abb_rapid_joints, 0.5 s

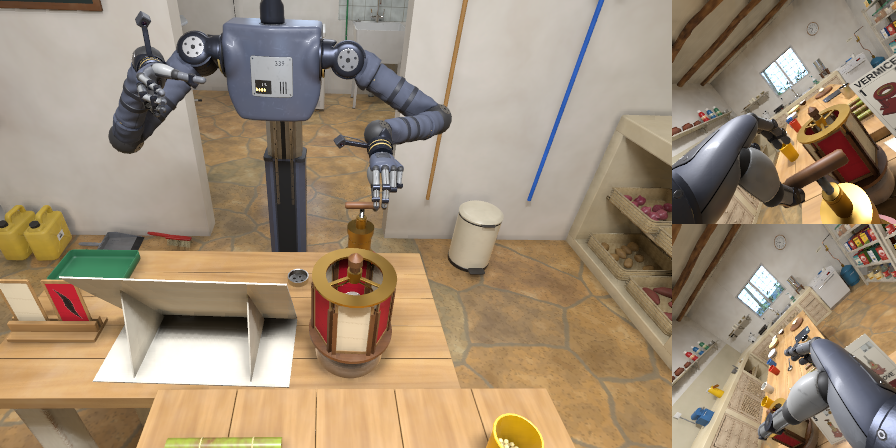R joints 35 38 -11 137 -139 64 -69, 510 -125 531, 41 91 -9, 91 -41 -2, 96, tips 15 -12 123, 21 106 124, 4 106 125, -13 107 122, -28 104 102. L joints 12 62 -24 128 -2 -53 67, 552 303 289, 61 2 -79, -79 -5 -61, 63, tips 14 0 124, 24 -78 126, 6 -78 125, -10 -40 66, -21 -39 59. Torso joints 816. Camera 1346 199 787, -82 1 -57, -1 100 3
T_ROB_R: MoveAbsJ [34.7,37.7,-10.7,136.7,-139.4,64.4,-69.5], vmax, fine, tool0;
T_ROB_R: g_MoveTo 96.0;
T_ROB_R: Set_thumb [14.9,-12.0,123.1];
T_ROB_R: Set_index [21.1,105.6,124.2];
T_ROB_R: Set_middle [3.9,106.3,125.3];
T_ROB_R: Set_ring [-12.5,106.7,121.6];
T_ROB_R: Set_little [-28.1,104.3,102.2];
T_ROB_L: MoveAbsJ [11.9,61.7,-24.4,127.9,-1.6,-52.9,66.7], vmax, fine, tool0;
T_ROB_L: g_MoveTo 62.8;
T_ROB_L: Set_thumb [13.8,-0.4,123.9];
T_ROB_L: Set_index [24.1,-77.9,125.5];
T_ROB_L: Set_middle [6.1,-78.4,125.3];
T_ROB_L: Set_ring [-9.7,-40.0,65.8];
T_ROB_L: Set_little [-20.9,-38.6,59.1];
Set_torso [816.1];

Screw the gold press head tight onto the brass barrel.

T_ROB_R: MoveAbsJ [34.7,37.5,-11.1,136.3,-139.7,64.3,-69.6], vmax, fine, tool0;
T_ROB_L: MoveAbsJ [6.2,71.0,-16.3,135.3,2.4,-54.5,71.3], vmax, fine, tool0;
T_ROB_L: g_MoveTo 50.6;
T_ROB_L: Set_thumb [14.1,-28.2,123.5];
T_ROB_L: Set_index [24.1,-93.9,125.4];
T_ROB_L: Set_middle [6.1,-94.5,125.2];
T_ROB_L: Set_ring [-9.8,-39.9,65.8];
T_ROB_L: Set_little [-21.5,-38.7,58.9];
